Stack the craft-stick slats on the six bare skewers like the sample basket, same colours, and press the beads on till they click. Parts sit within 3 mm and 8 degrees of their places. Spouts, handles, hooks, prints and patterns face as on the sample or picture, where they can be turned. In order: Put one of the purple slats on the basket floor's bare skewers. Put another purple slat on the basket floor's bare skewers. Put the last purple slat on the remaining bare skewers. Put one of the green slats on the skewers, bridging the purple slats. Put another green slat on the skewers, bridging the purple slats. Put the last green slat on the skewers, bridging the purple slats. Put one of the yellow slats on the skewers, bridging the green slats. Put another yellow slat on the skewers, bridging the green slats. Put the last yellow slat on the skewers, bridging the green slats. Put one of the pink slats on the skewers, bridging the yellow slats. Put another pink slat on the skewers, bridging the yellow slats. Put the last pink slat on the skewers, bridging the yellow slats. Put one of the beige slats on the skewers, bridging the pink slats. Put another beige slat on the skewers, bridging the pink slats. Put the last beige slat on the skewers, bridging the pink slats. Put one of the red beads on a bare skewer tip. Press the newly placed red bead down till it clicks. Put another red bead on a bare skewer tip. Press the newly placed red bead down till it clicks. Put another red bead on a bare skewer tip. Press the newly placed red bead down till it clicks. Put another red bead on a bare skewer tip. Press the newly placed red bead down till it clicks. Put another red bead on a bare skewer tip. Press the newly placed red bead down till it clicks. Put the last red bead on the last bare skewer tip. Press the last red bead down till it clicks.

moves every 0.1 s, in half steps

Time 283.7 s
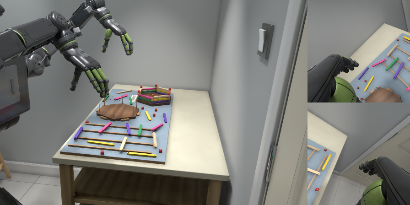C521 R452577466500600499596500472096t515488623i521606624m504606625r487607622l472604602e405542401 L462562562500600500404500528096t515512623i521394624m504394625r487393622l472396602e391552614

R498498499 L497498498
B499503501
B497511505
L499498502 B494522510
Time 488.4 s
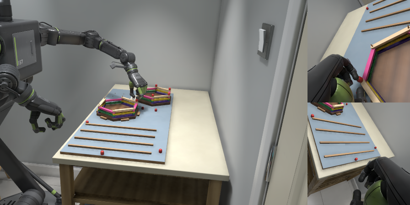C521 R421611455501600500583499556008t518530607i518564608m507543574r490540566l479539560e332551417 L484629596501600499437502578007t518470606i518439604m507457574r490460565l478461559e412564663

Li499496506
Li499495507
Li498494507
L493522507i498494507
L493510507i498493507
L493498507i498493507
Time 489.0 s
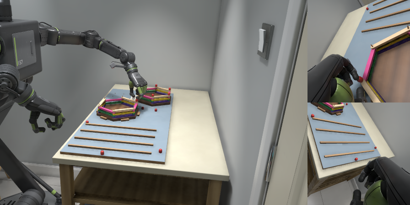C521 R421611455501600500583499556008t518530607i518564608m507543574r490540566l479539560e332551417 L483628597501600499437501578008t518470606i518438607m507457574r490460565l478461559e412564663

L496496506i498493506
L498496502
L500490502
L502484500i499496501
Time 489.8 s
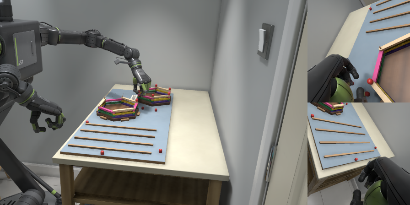C521 R421611455501600500583499556008t518530607i518564608m507543574r490540566l479539560e332551417 L490623597499600500438500578010t518470606i517434609m507456574r490460565l478461559e416563659

L597504496
L587514497r500500501
L560528499e541514437
L536542499
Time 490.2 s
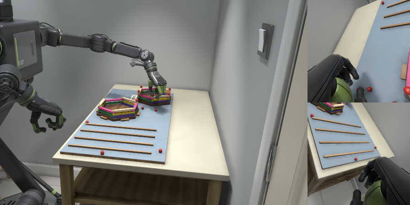C521 R422611455501600500583499556008t518530607i518564608m507543574r490540566l479539560e332551417 L508627596498600500438499578009t518470606i517436608m507456574r490460566l478461559e427567644

L516548503
L504548502
L500536502
L498522502
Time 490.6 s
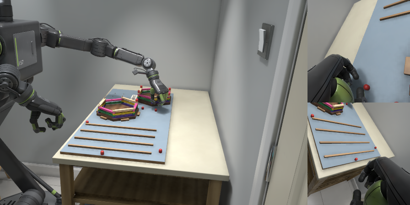C521 R421611455501600500583499556008t518530607i518564608m507543574r490540566l479539560e332551417 L511637596499600500438499578009t518470606i518436608m507456574r490460566l478461559e429572639

hold
hold
hold
hold
L500510500
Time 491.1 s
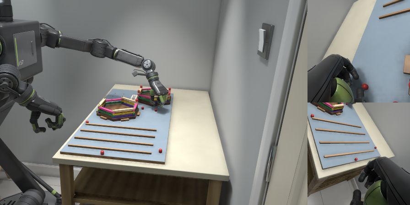C521 R421611455501600500583499556008t518530607i518564608m507543574r490540566l479539560e332551417 L511638596499600500438499578009t518470606i518436608m507456574r490460566l478461559e428572639

L500522500
L498526500
L500522502
L498514502498500500500
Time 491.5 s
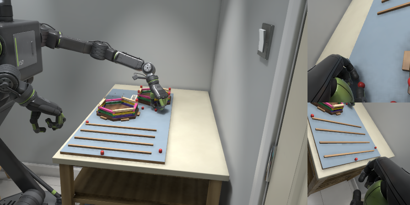C521 R421611455501600500583499556008t518530607i518564608m507543574r490540566l479539560e332551417 L511643596499600501438499578009t518470606i518436608m507456574r490460566l478461559e429575637

L498508502
L498504502
hold
hold
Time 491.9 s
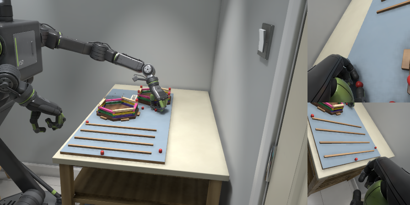C521 R421611455501600500583499556008t518530607i518564608m507543574r490540566l479539560e332551417 L511645596499600500438500578009t518470606i518436608m507456574r490460566l478461559e429576636

Lt500495500i501506500
hold
Lt500496500
Lt500498500i501506500
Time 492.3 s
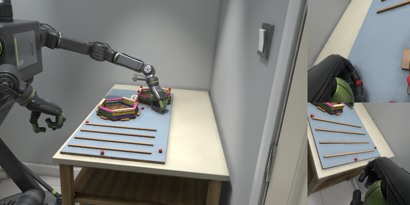C521 R421611455501600500583499556008t518530607i518564608m507543574r490540566l479539560e332551417 L511645596499600500438500578002t518466607i518441609m507456574r490460566l478461559e429576636

Lt500502499i500502498
Lt500499498i500504497m500500498r500500498l501499498
Lt501497497m500500497r500500497
Lt501495498i501504499m500500497l501499497
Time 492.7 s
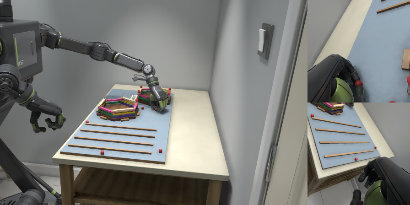C521 R421611455501600500583499556008t518530607i518564608m507543574r490540566l479539560e332551417 L511645596499600500438500578001t518466605i519443607m507456572r490460564l479460558e429576636

Lm500500497r500500497
Lm500500497r500500497l500500498
Lt500496499i500505498m500500497r500500497l500500498
L498496502t500497499m500500497r500500497l500500498
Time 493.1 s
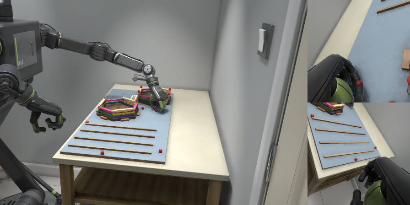C521 R421611455501600500583499556008t518530607i518564608m507543574r490540566l479539560e332551417 L511645596499600500438500578001t518466606i518443608m507456568r490460561l479460555e429576636

L498490502i500504498m500500497r500500497l500499498
L496480502m500500497l500499498
L486462505500502500500t500498499m500499498r500499499
L469448508500504500500m500499500r500498499
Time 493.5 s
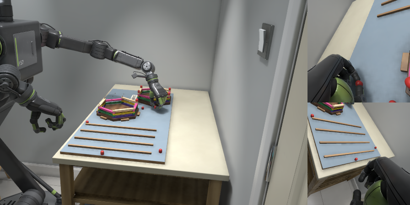C521 R421611455501600500583499556008t518530607i518564608m507543574r490540566l479539560e332551417 L509639597499600500438500579001t518466606i518443608m507456565r490459559l478459553e428574639

L440440517500510500500i500503498m500500501r500498500l500500501e468462572
L416442523500514500500e453460585
L402446526500516500500t500499500m500500501r500500501e441466586
L398454526500516502500m500500501e438474575
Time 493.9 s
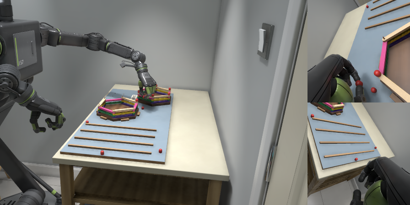C521 R421611455501600500583499556008t518530607i518564608m507543574r490540566l479539560e332551417 L492627601500600500446500584002t517466606i518443608m507456566r490458559l478459554e418566656

L398464526500516502500r500501501e432478569
L402470524498518502500i500503499m500500501l501501501e437482557
L408480523498516502500e440488547
L422488520500514502500m500500501e447488538
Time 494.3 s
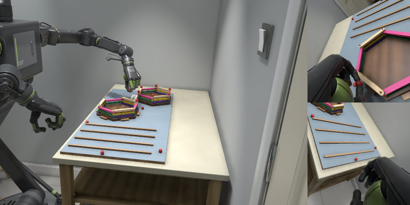C521 R421611455501600500583499556008t518530607i518564608m507543574r490540566l479539560e332551417 L472622606500600500456500590002t517466607i518443608m507456567r490459560l479460555e404562669

L443496515500510502500
L465502509500506502500
L484508505
L496514502
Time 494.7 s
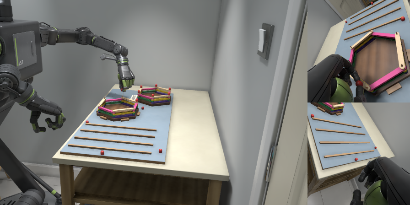C521 R421611455501600500583499556008t518530607i518564608m507543574r490540566l479539560e332551417 L465623608499600500460500591002t517466607i518443608m507456568r490459560l479460555e398561673

L498518500
L500516500
L500510500
L498506500
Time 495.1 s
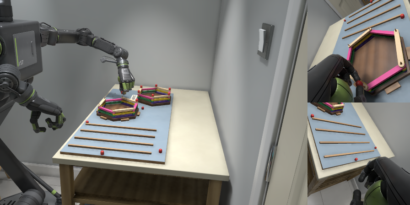C521 R421611455501600500583499556008t518530607i518564608m507543574r490540566l479539560e332551417 L466627608499600500460500591002t517466607i518443608m507456568r490459560l479460555e399562673

L498502502
hold
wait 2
L498502502500500496500
L500506502500500494500
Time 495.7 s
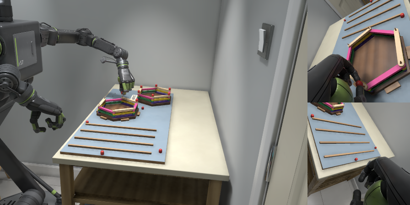C521 R421611455501600500583499556008t518530607i518564608m507543574r490540566l479539560e332551417 L466627608500600500460500591002t517466607i518443608m507456568r490459560l479460555e399563673

L500508502
hold
L498504500
L498504500
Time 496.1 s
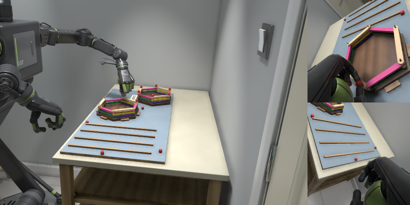C521 R421611455501600500583499556008t518530607i518564608m507543574r490540566l479539560e332551417 L466629608501600500460500591002t517466607i518443608m507456568r490459560l479460555e398563673

L498508500
L498508500
hold
L498500502
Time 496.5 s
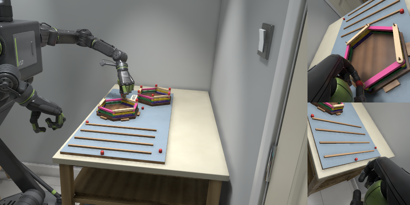C521 R421611455501600500583499556008t518530607i518564608m507543574r490540566l479539560e332551417 L466630608501600500460500591002t517466607i518443608m507456568r490459560l479460555e399564673

hold
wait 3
L500498500t501498498
hold
hold
